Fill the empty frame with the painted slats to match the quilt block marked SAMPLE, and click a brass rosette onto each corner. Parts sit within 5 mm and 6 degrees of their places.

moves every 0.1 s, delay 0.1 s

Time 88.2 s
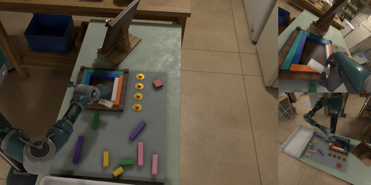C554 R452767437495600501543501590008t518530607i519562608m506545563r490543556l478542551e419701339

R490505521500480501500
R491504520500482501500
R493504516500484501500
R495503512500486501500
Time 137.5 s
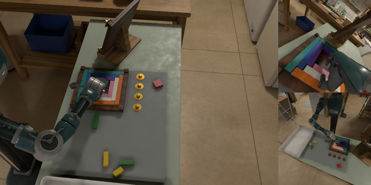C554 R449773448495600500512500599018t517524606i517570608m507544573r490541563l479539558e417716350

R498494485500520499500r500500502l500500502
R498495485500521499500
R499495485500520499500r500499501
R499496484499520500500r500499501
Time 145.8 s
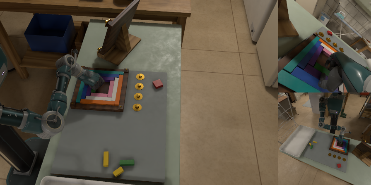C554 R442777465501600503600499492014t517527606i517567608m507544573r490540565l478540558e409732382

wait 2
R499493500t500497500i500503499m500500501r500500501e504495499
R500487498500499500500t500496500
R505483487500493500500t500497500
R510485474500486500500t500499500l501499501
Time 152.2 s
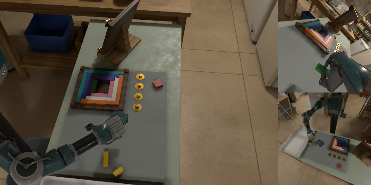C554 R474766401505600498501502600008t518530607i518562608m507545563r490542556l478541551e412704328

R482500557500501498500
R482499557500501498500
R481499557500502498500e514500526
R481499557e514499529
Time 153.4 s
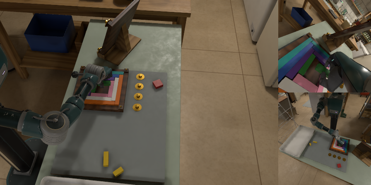C554 R455768466512599497506502600008t518530607i518562608m507545563r490543556l478541551e424706367

R494505518
R497503508501500499500
hold
hold
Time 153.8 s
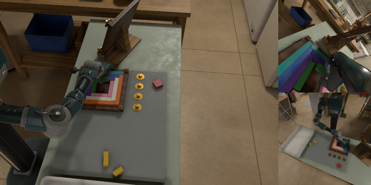C554 R454770471513599497506502600008t518530607i518562608m507545563r490543556l478541551e424707371

R499499500
hold
hold
R499500500
hold
R499500499t499508496i502490494
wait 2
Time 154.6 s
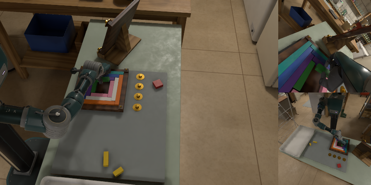C554 R454770471513599498506502600008t517530607i518562608m507545563r490543556l478541551e424707371

hold
R500506501500501503500e495513503
R500511501500501506500
R498511501
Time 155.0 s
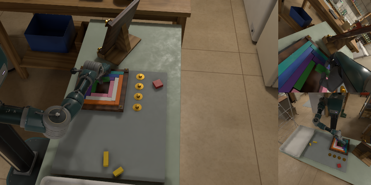C554 R454771471510599498507502600008t517530608i518562608m507545563r490543556l478541551e423711372

R497505501500500503500
R499506501500500507500
R502509502501500513500
R503508504501500511500
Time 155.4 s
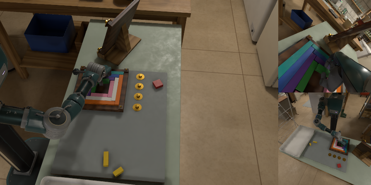C554 R453775471501600498507502600008t517530608i518562608m507545563r490543556l478541551e422713375

R501504506
R499501504
hold
hold
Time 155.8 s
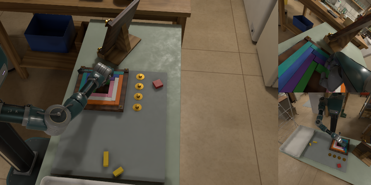C554 R454777472494600499507502600008t518530608i518561608m507545563r490543556l478541551e421714377

Rt499504498i501495498
R499500500t501500500i500499500
Rt500499500i500501500
Rt500498500i500502500
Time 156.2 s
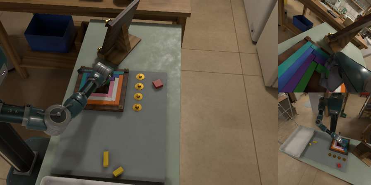C554 R454777472494600499506502600009t518529608i518562608m507545563r490543556l478541551e421714377

Rt500497500i500503500
Ri499505500m500499504r500498503l500500502
Rt499499499m500498507r500499503l500499503
Rm500498508r500498507l501498506
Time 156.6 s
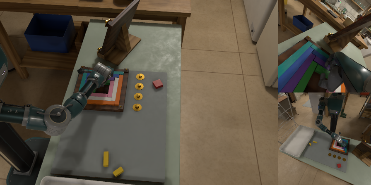C554 R454777472494600499506502600013t518527607i517566608m507543566r490542558l478541553e421714377

Rt500500499m499500506r500500504
Rm499501505r500499502l500500503
Rr500500502l500500502
R499500500l500500502
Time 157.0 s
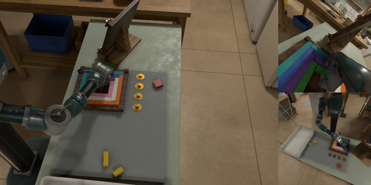C554 R454777472494600499506502600014t517527606i517567608m506543573r490541562l478540557e421714377

Rr500500502
Rr500500502
Rl500500501
Rr500499501
Rr500499501
R499499500t500497500i500502500
R499493500
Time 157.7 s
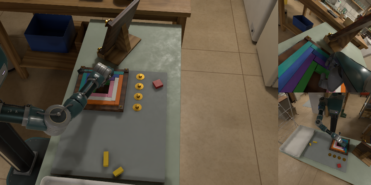C554 R454777472494600499506502600015t517526606i517568608m506543574r490540566l478539560e421714377

R499487497500501500500
R500484485500507500500
R501485470500513500500
R504489455500518499500e501490449
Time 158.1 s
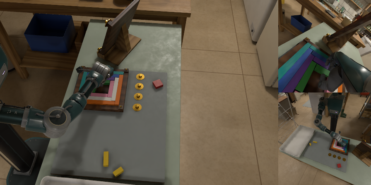C554 R454771467494600499515502599018t518524606i517569608m506544574r490540566l478539560e422712369

R504493448500519499500e496491444
R504497445500520499500
R504499446500520499500
R504500447500520499500
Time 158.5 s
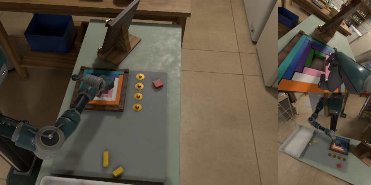C554 R456769445496600501542501591018t518524606i517569608m506544574r490540566l478539560e419710347

R504500447500520499500
R504500447499520499500
R504501447499520500500e478498461
R505500447499520500500
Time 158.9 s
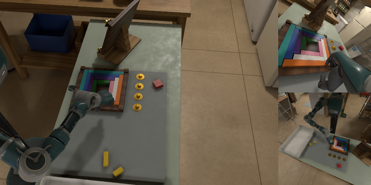C554 R458769423498600502565500576018t518524606i517569608m506544574r490540566l478539560e410710329

R505500447499520499500
R504500447499520499500
R504500447499520499500
R505500448499520500500
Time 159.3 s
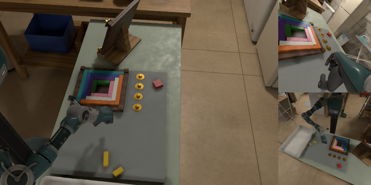C554 R460769401500600502584499554018t518524606i517569608m506544574r490540566l478539560e399710316

R505500448499520500500e475494475
R505501447499521499500e476492477
R505502448499520499500
R504508452499519500500
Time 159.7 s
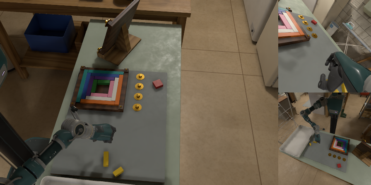C554 R462770379501600501596499529018t518524606i517569608m506544574r490540566l478539560e389708306

R503515459499518500500
R502520469499516500500
R502518479499512499500
R501511489499507499500
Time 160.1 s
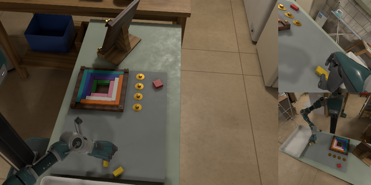C554 R463776365501600500600499507018t518524606i517569608m506544574r490540566l478539560e383710304

R499504497
hold
hold
hold
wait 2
